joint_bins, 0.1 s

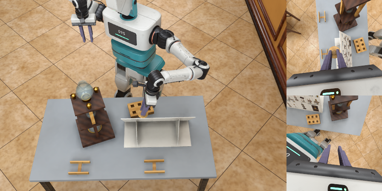R joints 145 39 -99 113 -41 98 40, 291 -140 505, 0 0 -100, 56 -83 0, 32. L joints 97 68 -74 94 -80 99 -23, 479 363 389, 16 -20 -97, -79 -62 0, 19. Torso joints 398. Base. Camera 1207 873 1655, -51 -35 -79, -55 84 -2

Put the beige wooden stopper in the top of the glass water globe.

128 128 128 128 128 128 128 64 136 118 126 129 130 130 146 0 128 128 128 128
